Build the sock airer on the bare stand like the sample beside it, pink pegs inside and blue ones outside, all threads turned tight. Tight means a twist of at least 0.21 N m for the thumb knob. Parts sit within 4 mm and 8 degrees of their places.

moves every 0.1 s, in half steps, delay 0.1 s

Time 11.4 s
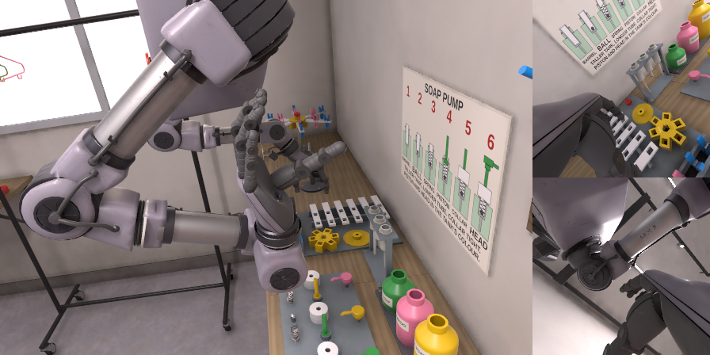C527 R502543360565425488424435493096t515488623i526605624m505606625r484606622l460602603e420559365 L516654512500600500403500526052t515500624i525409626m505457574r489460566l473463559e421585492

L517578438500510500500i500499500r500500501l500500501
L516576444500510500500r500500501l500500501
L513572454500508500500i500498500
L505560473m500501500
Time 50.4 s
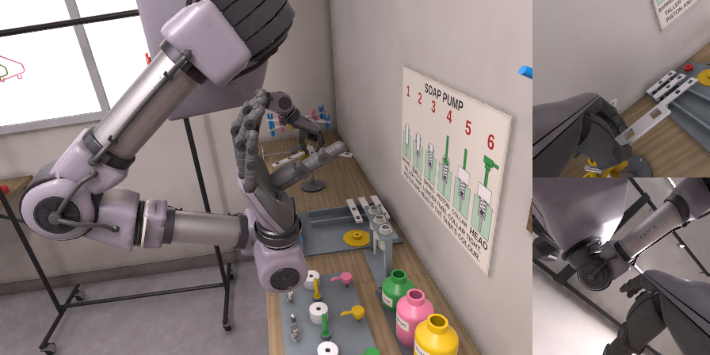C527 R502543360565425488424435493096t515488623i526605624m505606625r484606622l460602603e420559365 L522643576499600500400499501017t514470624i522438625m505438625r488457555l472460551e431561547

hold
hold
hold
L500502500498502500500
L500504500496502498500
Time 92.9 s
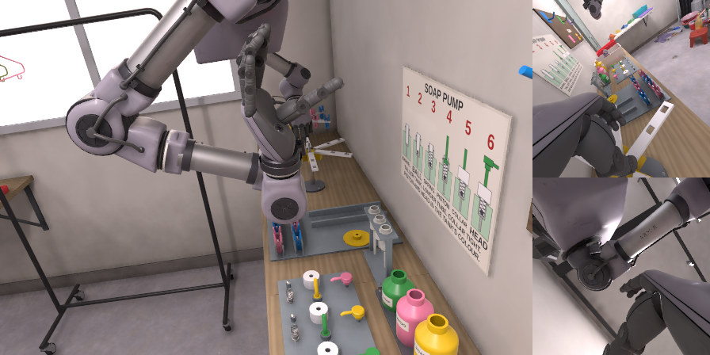C527 R506527380562425476424435507096t515488623i526605624m505606625r484606622l460602603e426543399 L512637586498600500471500596050t515486624i523421626m505421626r489460566l473463559e464525587

L521488455502446498500
L516492466500458498500
L513494476500470498500
L509496487500484498500
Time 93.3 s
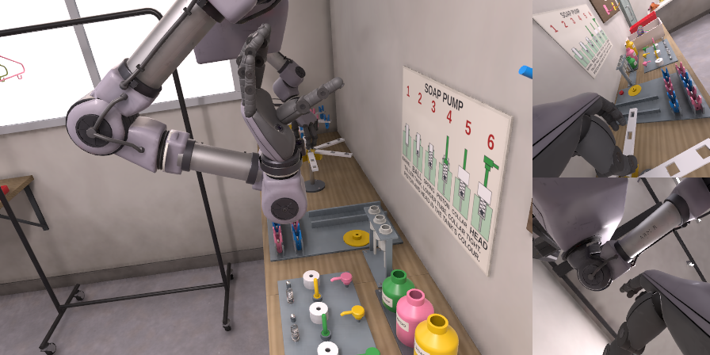C527 R506527380562425476424435507096t515488623i526605624m505606625r484606622l460602603e426543399 L517635577499600500438500579050t515486624i523421626m505421626r489460566l473463559e465516590

L504498496
hold
hold
hold
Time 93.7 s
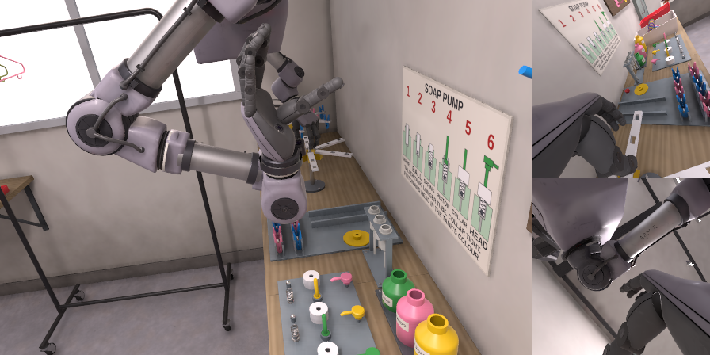C527 R506527380562425476424435507096t515488623i526605624m505606625r484606622l460602603e426543399 L517634576500600500436500577050t515486624i523421626m505421626r489460566l473463559e466515591

B497497500
B489491499
B478482497
B467474496
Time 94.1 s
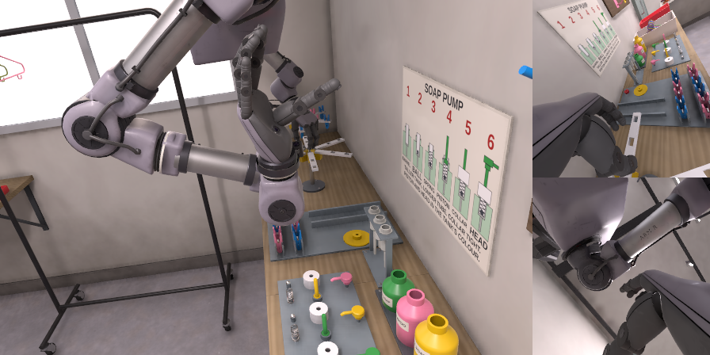C527 R502527376562425476424435507096t515488623i526605624m505606625r484606622l460602603e422543396 L514634573500600500437500577050t515486624i523421626m505421626r489460566l473463559e462515587

B458467495
B453462494
B451460494
B453462494
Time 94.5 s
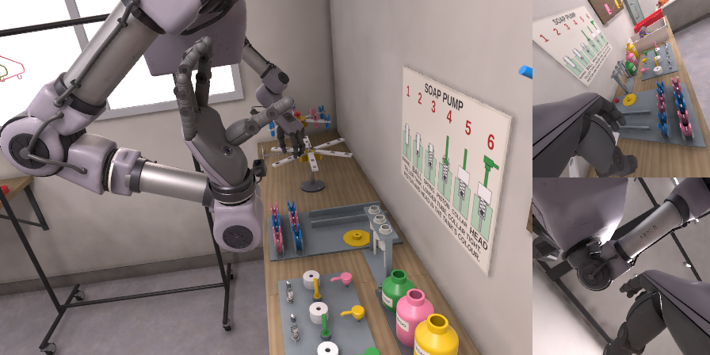C527 R483527360562425475424435508096t515488623i526605624m505606625r484606622l460602603e403543381 L498634556500600500438500579050t515486624i523421626m505421626r489460566l473463559e447515571

B458466495
B465473495
B475480497
B487490498
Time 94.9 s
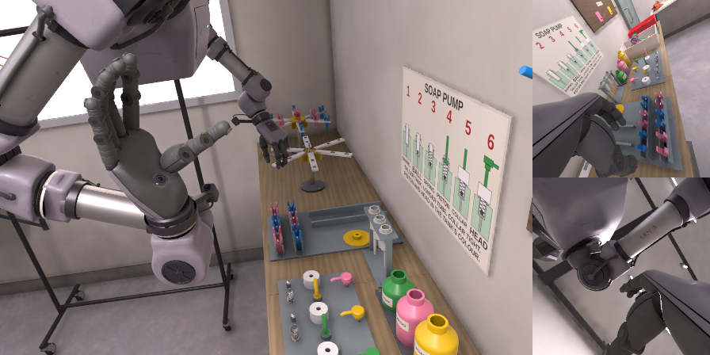C527 R467527346561425474425435509096t515488623i526605624m505606625r484606622l460602603e388543368 L485635542500600500439500579050t515486624i523421626m505421626r489460566l473463559e434515558

hold
hold
hold
hold
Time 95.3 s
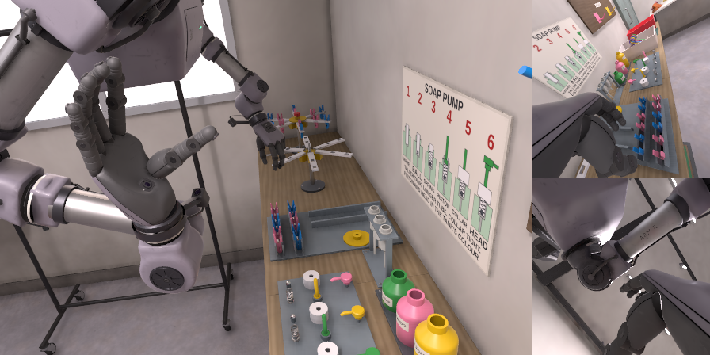C527 R466527346561425474425435509096t515488623i526605624m505606625r484606622l460602603e387543368 L485634542500600500439500579050t515486624i523421626m505421626r489460566l473463559e434515558

hold
R500502500 L500502500
R500510500e500510500 L500510500e500510500
R500526500e500528500 L500526500e502526502
R500542500e500542500 L500544500e498544498
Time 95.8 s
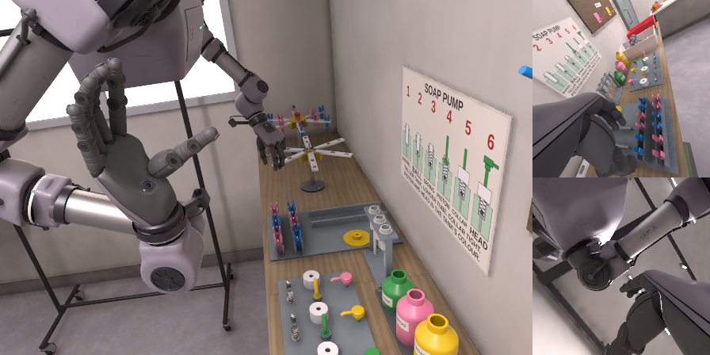C527 R466530346561425474425435509096t515488623i526605624m505606625r484606622l460602603e387545368 L484637542500600500439500579050t515486624i523421626m505421626r489460566l473463559e433518558

R500552500e502548500 L500554500e489560493
R500554500e502548498 L500554500e487562491
R500550500e502546498 L500548500e493554495
R500544500e500542500 L502542500e500544500
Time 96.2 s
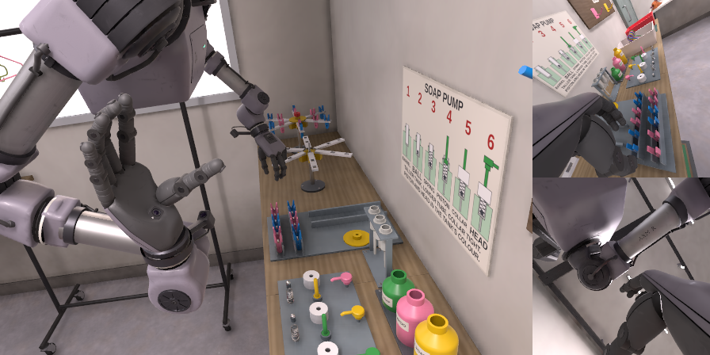C527 R466539346561425474425435509096t515488623i526605624m505606625r484606622l460602603e388555368 L484647542500600500439500579050t515486624i523421626m505421626r489460566l473463559e431530556

R500534500e496538500 L500534500e511526507
R500516500e496526500 L500518500e519506512
hold
hold
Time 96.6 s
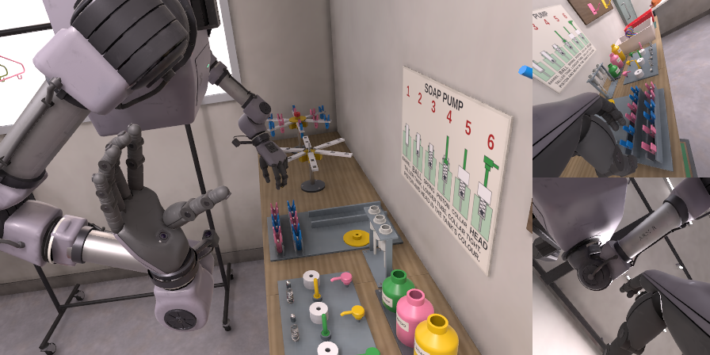C527 R466545346561425474425435509096t515488623i526605624m505606625r484606622l460602603e387561368 L485652542500600500439500579050t515486624i523421626m505421626r489460566l473463559e434533558

hold
hold
hold
Lt500502500i500497500m500503499
Lt500509501i501489501m500517490
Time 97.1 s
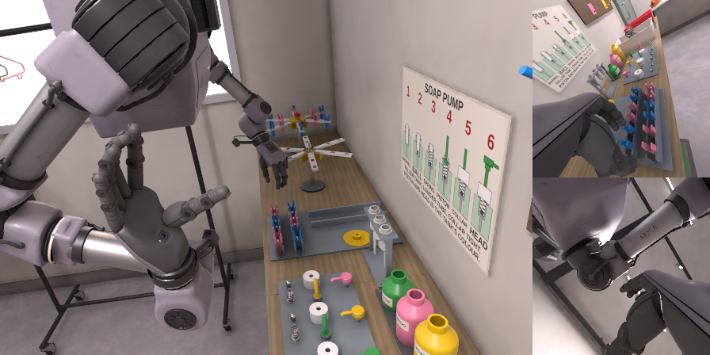C527 R466545346561425474425435509096t515488623i526605624m505606625r484606622l460602603e387561368 L485652542500600500439500579050t515486624i523421626m505421626r489460566l473463559e434533558

Lt500518501i502482501m500530474
Lt500522499i502482500m500531459
Lt500517497i501485498m500518464
hold
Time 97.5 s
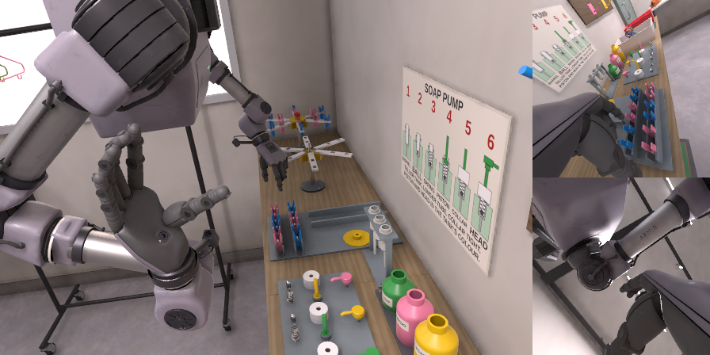C527 R466545346561425474425435509096t515488623i526605624m505606625r484606622l460602603e387561368 L485652542500600500439500579063t515506625i525401626m505454591r489460566l473463559e434533558

Lm500502492
Lm500500495
Lt500501500m500500496
Lm500499497
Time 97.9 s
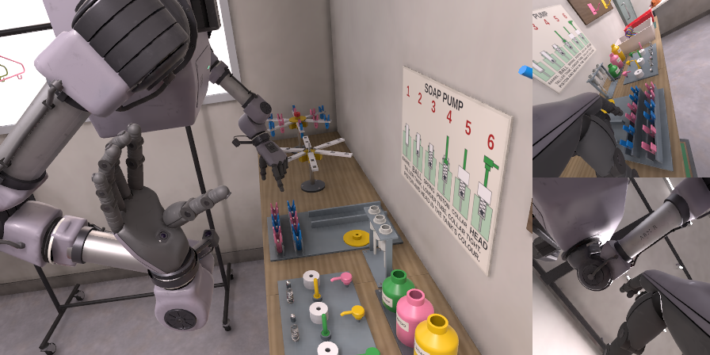C527 R466545346561425474425435509096t515488623i526605624m505606625r484606622l460602603e387561368 L485652542500600500439500579070t515512623i526397625m505457576r489460566l473463559e434533558

hold
hold
L511502493500490500500t500493502i500502501
L520506484500478500500t500490502i499505501
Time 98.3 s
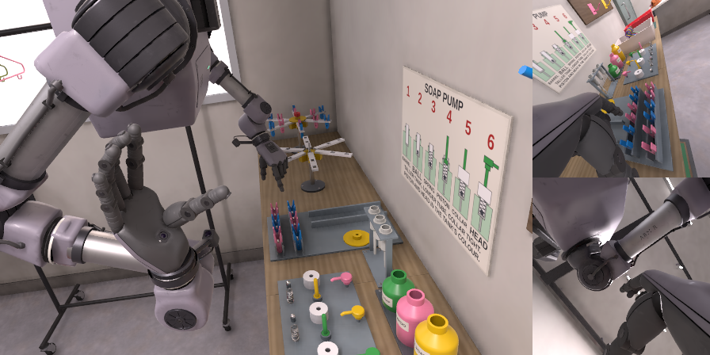C527 R466545346561425474425435509096t515488623i526605624m505606625r484606622l460602603e387561368 L485652541500600500437500578070t515511623i526397625m505456574r489460566l473463559e433534558

L528508477500470500500t500488501i499508500
L531508474500464500500t500488500i499509500
L537508472500462500500t500490500i499510500
L539508469500460498500t500490500i499510500
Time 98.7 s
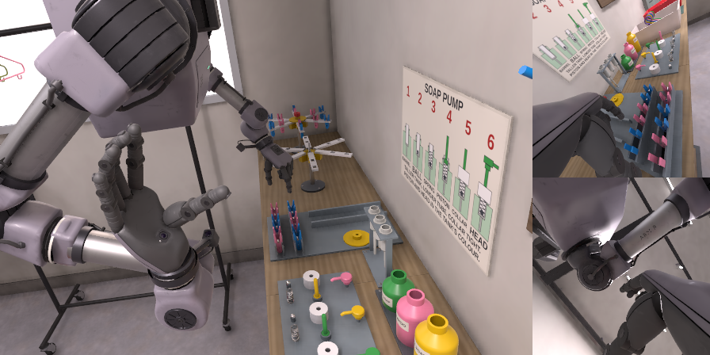C527 R466545346561425474425435509096t515488623i526605624m505606625r484606622l460602603e387561368 L492654536499600499421499561049t515496625i525408626m505456574r489460566l473463559e425541552

L539506469502460498500t500490500i499511500
L539506469502460498500t500495500i499510500
L536512462502452500500t500497500i500504500
L531516452502442500500t500498500i500504500
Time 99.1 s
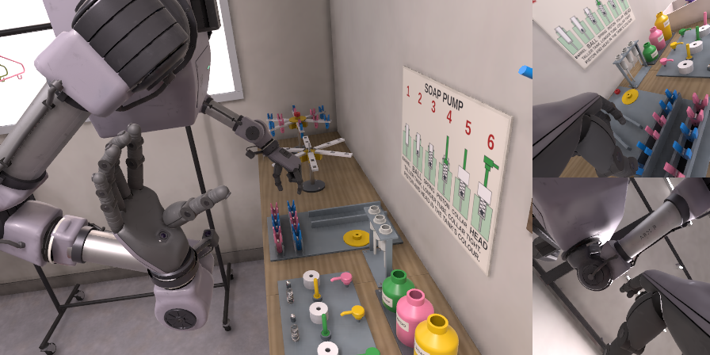C527 R466545346561425474425435509096t515488623i526605624m505606625r484606622l460602603e387561368 L500656528499600500404499529035t515488625i523420626m505456574r489460566l473463559e413558537

L513518440502436498500i500503500
L492518432502434498500t500498500
L481524436500440500500t500501500
L479528444500446500500t500495499i499507499m500500499r500500499
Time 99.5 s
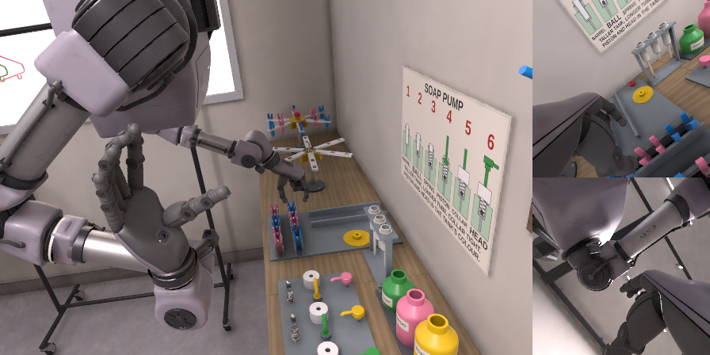C527 R466545346561425474425435509096t515488623i526605624m505606625r484606622l460602603e387561368 L500659517500600499401500490032t515486625i523423626m505456574r489460566l473463559e404575507

L486534463502464500500t500499500i500501500m500501500r500500501
L492538481502484500500t500498500i500499500m500501500r500500501
L500528498m500500501
L500514502
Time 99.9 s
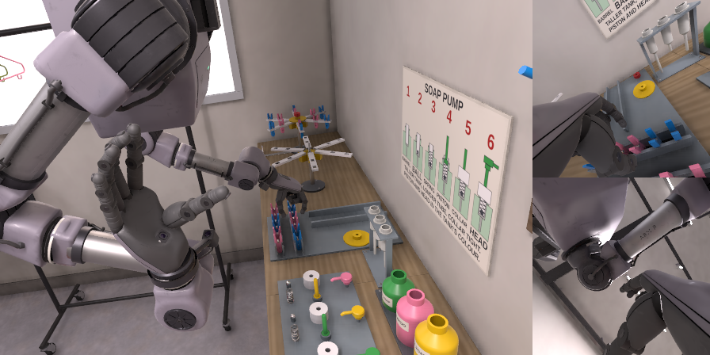C527 R466545346561425474425435509096t515488623i526605624m505606625r484606622l460602603e387561368 L498666511500600500404500474029t515484624i523424626m505457574r489460567l473463559e404580493

Lm500499500r500500499
hold
hold
hold
L500518502t500499500i500501500
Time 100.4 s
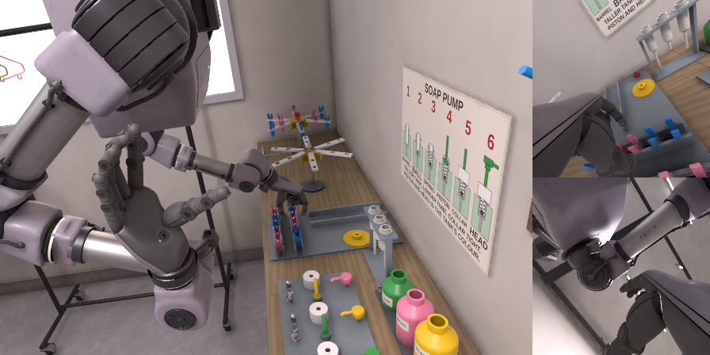C527 R466545346561425474425435509096t515488623i526605624m505606625r484606622l460602603e387561368 L498667511500600500403500474029t515484624i523424626m505456574r489460566l473463559e404580493

L502534502500498500500t500496500i500505500
L502532502t500492500i499508500
L500522500t500490500i499510500
L500512500t500489500i499511500
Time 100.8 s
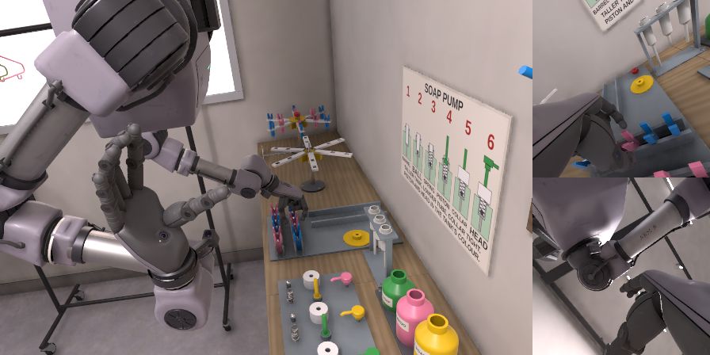C527 R466545346561425474425435509096t515488623i526605624m505606625r484606622l460602603e387561368 L498673512500600500404500473018t515477625i522431626m505456574r489460566l473463559e407582492

Lt500490500i500506500
L500500500t500496500i500505500
Li500504499
Lt501494498i499510497m500500498r500500499l500499499
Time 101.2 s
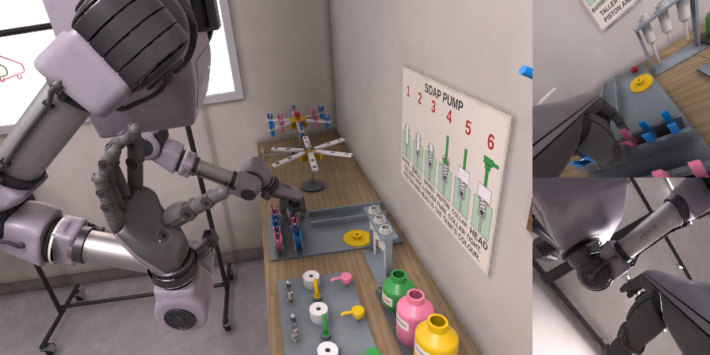C527 R466545346561425474425435509096t515488623i526605624m505606625r484606622l460602603e387561368 L498673512500600500404500473011t515472625i522436626m505456574r489460566l473463559e407583491

Lt501489496i499514495m500500497r500500497l500500497
Lt502487496m500500497
Lt502485496i499514496m500500497r500500497l500500498
Lm500500497r500500497l500500498
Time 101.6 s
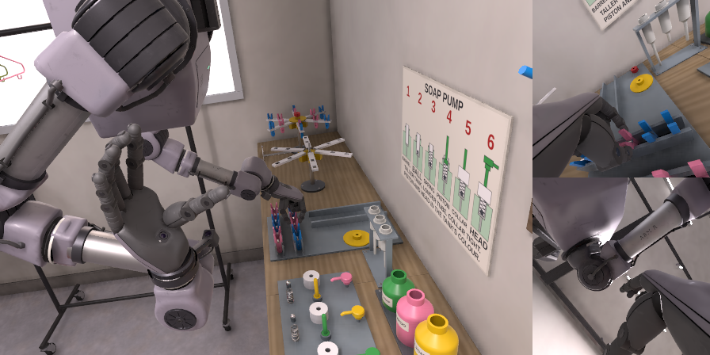C527 R466545346561425474425435509096t515488623i526605624m505606625r484606622l460602603e387561368 L498673512500600500404500473009t514471624i522438626m505456571r489460563l473463556e407583491

Lm500500497l500500498
L500498500i499514495m500500497r500500497l500500498
L500482500t503487497m500500497r500499497l500499498
L500464500
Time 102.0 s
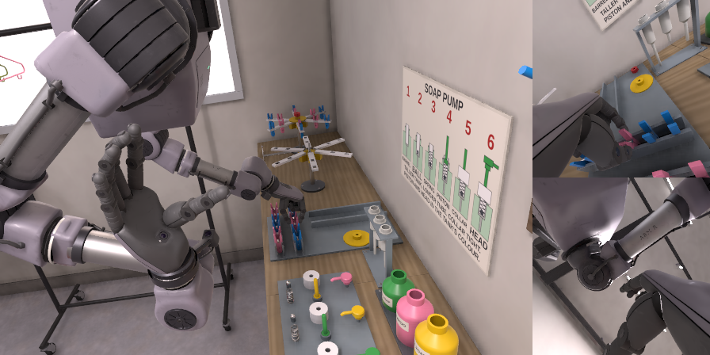C527 R466545346561425474425435509096t515488623i526605624m505606625r484606622l460602603e387561368 L498671512500600500404500473009t514471624i522439626m505456566r488459558l473462554e407582492

L498450500t503488497i499513496m500500497r500499498l500499498
L500440502
L507430509500498500500
L516422520500496500500t503488497i499512496m500499498r500499499l500499499
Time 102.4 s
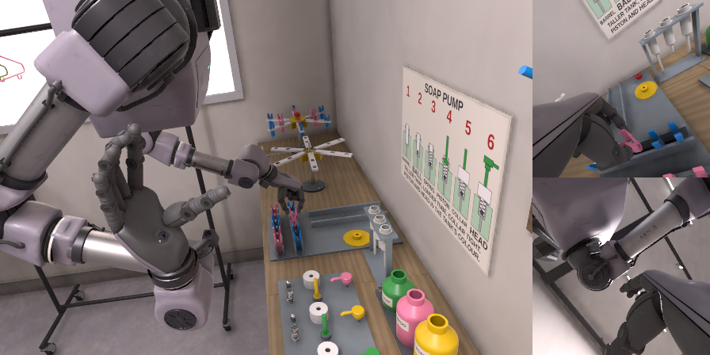C527 R466545346561425474425435509096t515488623i526605624m505606625r484606622l460602603e387561368 L498660512500600500404500473009t514472624i522439626m505456564r488459557l473461552e402578496

L533426544500492500500i499511496
L548442565500488500500t503489497r500499499l500499499
L559448578500486500500i499510496r500499499l500499499
L559450578500486500500i499511496
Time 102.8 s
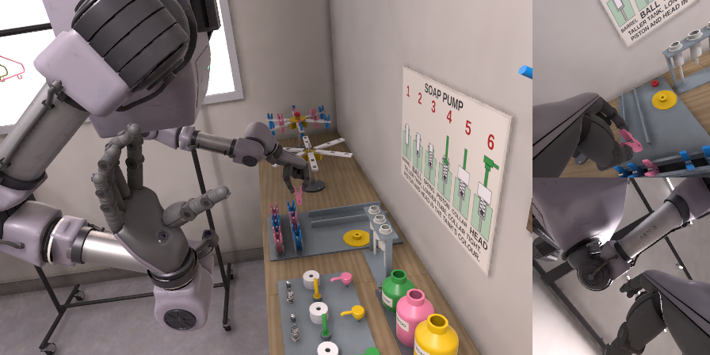C527 R466545346561425474425435509096t515488623i526605624m505606625r484606622l460602603e387561368 L509645526500600500407500464010t515472624i522438626m505455563r488457556l472460551e406573515

L557450576500486500500t503486497i499513496
L557450576502486500500t503486496i499514495
L559448578502486500500
L557450576500486500500
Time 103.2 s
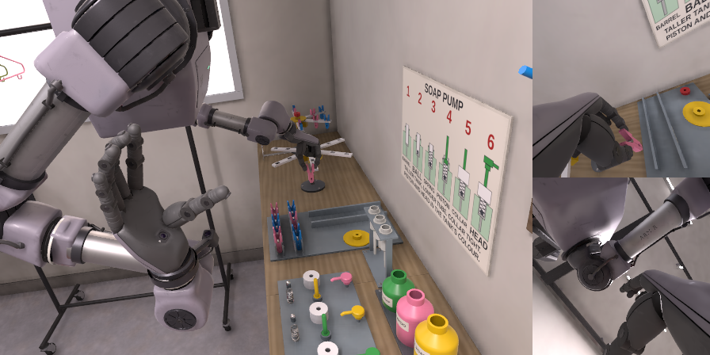C527 R466545346561425474425435509096t515488623i526605624m505606625r484606622l460602603e387561368 L519636540500600500410500456010t515471624i522438626m505455563r488457556l472460551e419564536

L553458578500486500500
L554466584502486500500
L549480591502486500500
L541492598500486500500
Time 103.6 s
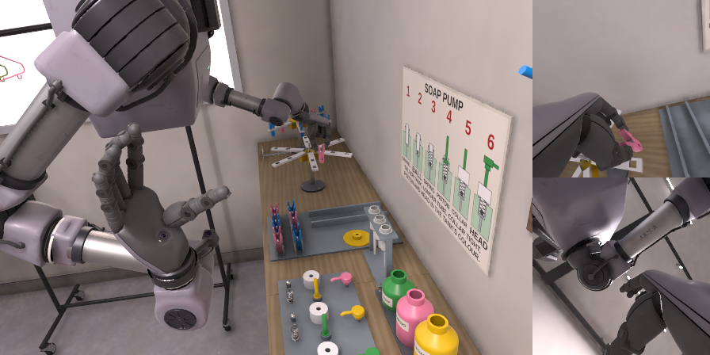C527 R466545346561425474425435509096t515488623i526605624m505606625r484606622l460602603e387561368 L531629558500600500415500447010t515471624i522438626m505455563r488457556l472460551e431555547

L530498603502486500500
L522500606502486500500
L520502604502486500500
L520500606502486500500
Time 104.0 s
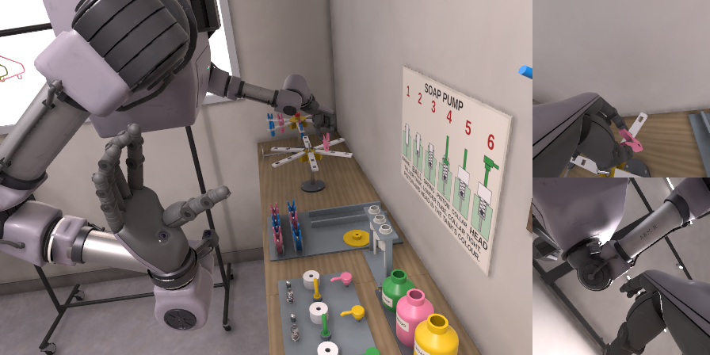C527 R466545346561425474425435509096t515488623i526605624m505606625r484606622l460602603e387561368 L536628580500600500421500439010t515471624i522438626m505455563r488457556l472460551e439556549

L520500604502486500500
L520502606502486500500
L519502598502486500500
L516504587502488500500
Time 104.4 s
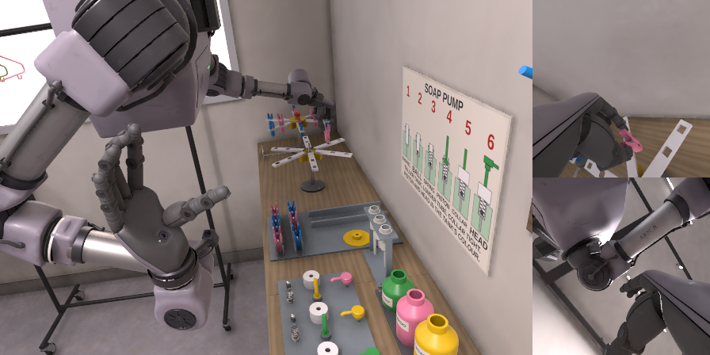C527 R466545346561425474425435509096t515488623i526605624m505606625r484606622l460602603e387561368 L540628601500600500427500431010t515471624i522438626m505455563r488457556l472460551e451561547

L511518559502492502500
L505530528
L501528506
L500514500
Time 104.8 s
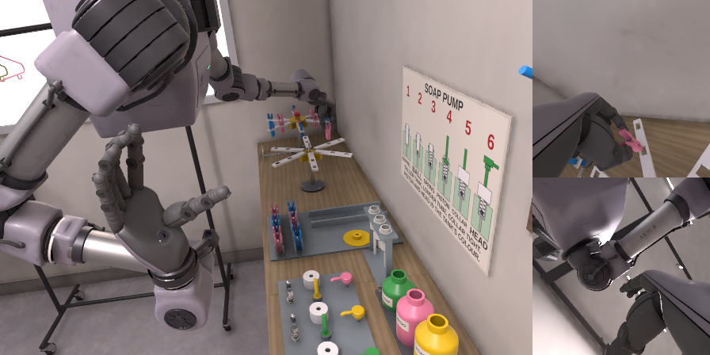C527 R466545346561425474425435509096t515488623i526605624m505606625r484606622l460602603e387561368 L542633610499600500430500429010t515471624i522438626m505455563r488457556l472460551e461565544

hold
hold
hold
hold
L500504500
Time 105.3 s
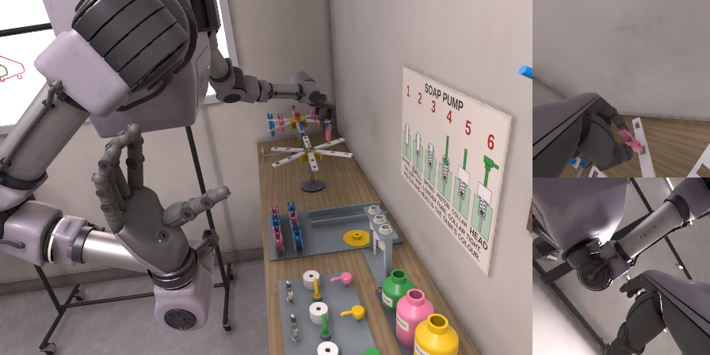C527 R466545346561425474425435509096t515488623i526605624m505606625r484606622l460602603e387561368 L542633610499600500430500429010t515471624i522438626m505455563r488457556l472460551e462565543

L500508498500500498500
L500510498
L498512498
L500512500
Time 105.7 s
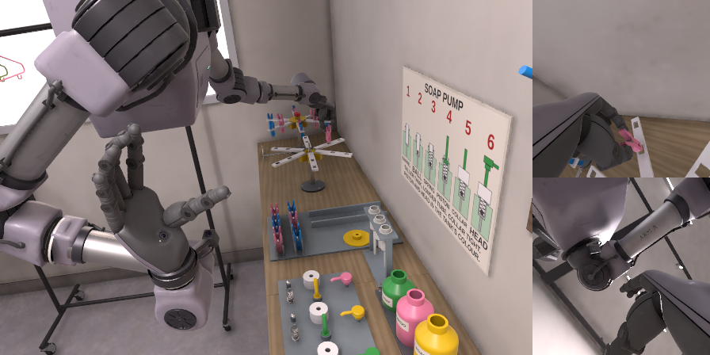C527 R466545346561425474425435509096t515488623i526605624m505606625r484606622l460602603e387561368 L542635609500600500430500429010t515471624i522438626m505455563r488457556l472460551e462566542

L500512500
L500510500
L500512500
L500512500
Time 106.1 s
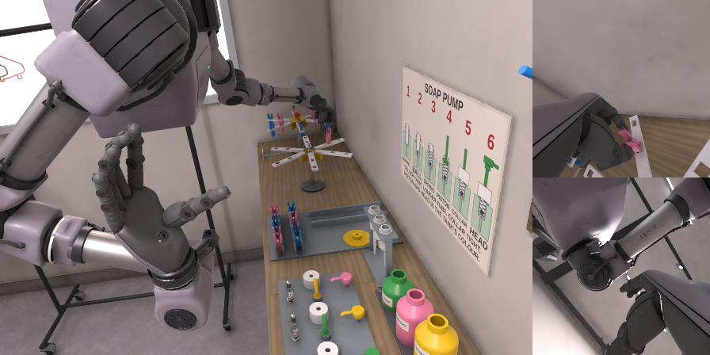C527 R466545346561425474425435509096t515488623i526605624m505606625r484606622l460602603e387561368 L542637609500600500430500429010t515471624i522438626m505455563r488457556l472460551e464568541

L502512500
L500512500
L500512500
L500512500
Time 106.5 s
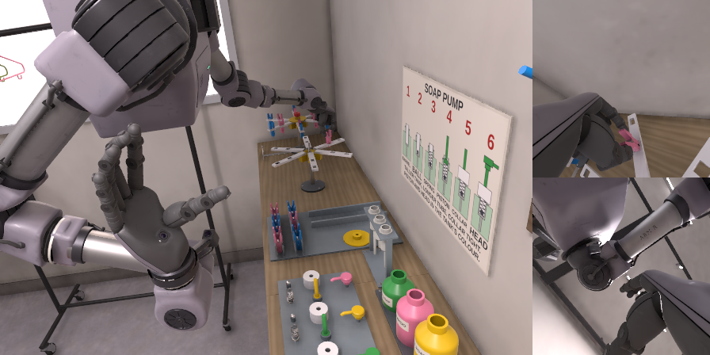C527 R466545346561425474425435509096t515488623i526605624m505606625r484606622l460602603e387561368 L542640609500600500430500429010t515471624i522438626m505455563r488457556l472460551e465569540

L500512500
L500512500
L500512500
L500512500
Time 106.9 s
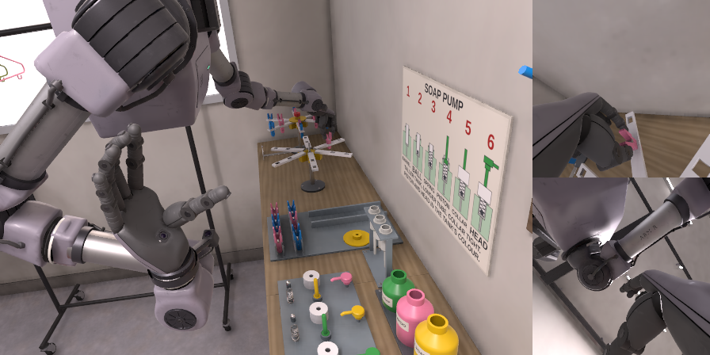C527 R466545346561425474425435509096t515488623i526605624m505606625r484606622l460602603e387561368 L542642609500600500430500429010t515471624i522438626m505455563r488457556l472460551e467569539

L500512500
L500512500
L500512500
L500508500
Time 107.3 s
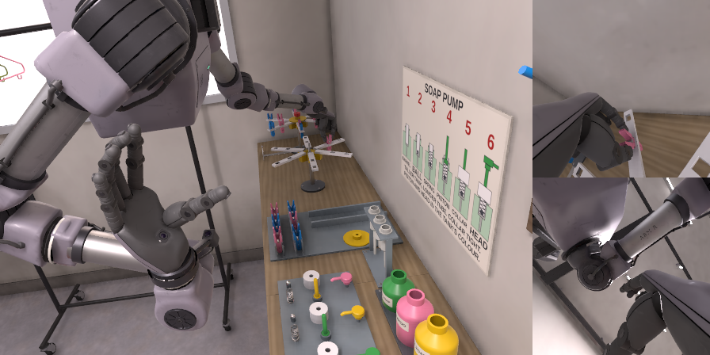C527 R466545346561425474425435509096t515488623i526605624m505606625r484606622l460602603e387561368 L542645609500600500430500429010t515471624i522438626m505455563r488457556l472460551e469570538

hold
hold
Lt503488497i499512496
L500498500t501495499i500505499
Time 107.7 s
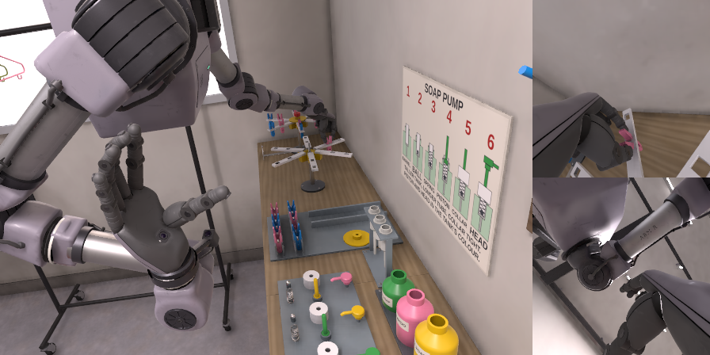C527 R466545346561425474425435509096t515488623i526605624m505606625r484606622l460602603e387561368 L542645609500600500430500429010t515471624i522438626m505455563r488457556l472460551e470570537

Lt500501500i500499500
hold
L500498500t500501500
L500494500t500501500i500499500
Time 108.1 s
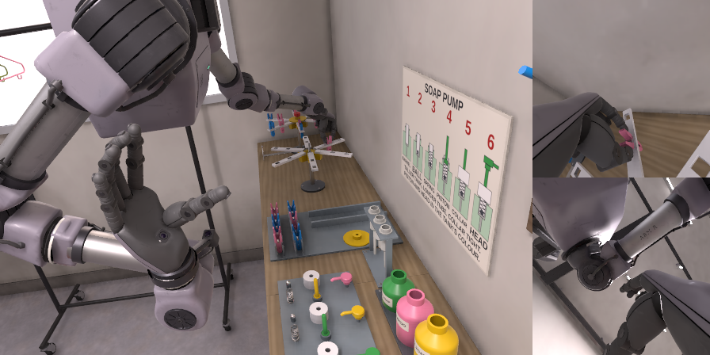C527 R466545346561425474425435509096t515488623i526605624m505606625r484606622l460602603e387561368 L542645609500600500430500429012t515473624i522437626m505455563r488457556l472460551e469570538

L500480500t500502500i500498500
L498466496t501506500i501493500m500501502r500501502l500501502
L487454473500504500500t501508500i501491500m500501506r500502506l501502505
L475454444500508500500t500510500i501489500r500503507l501503506
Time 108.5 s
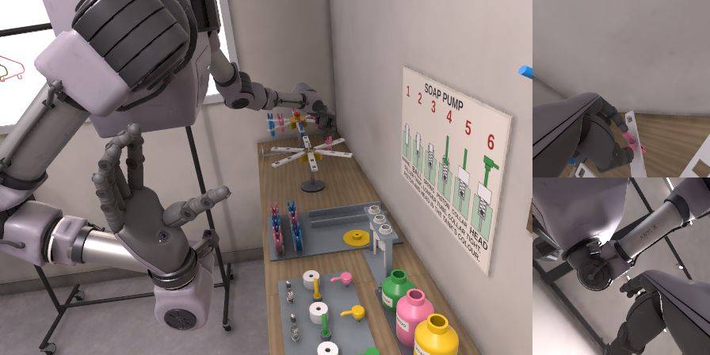C527 R466545346561425474425435509096t515488623i526605624m505606625r484606622l460602603e387561368 L542640608500600501430501429018t515477624i522432626m505456564r488458557l472460552e461568541

L467464419500512500500t500506500m500500506r500502506l500502505
L463478404498514500500t500503500m500500506r500501505l500500504
L460500398496514500500
L460516398496514500500m500500503l500500502
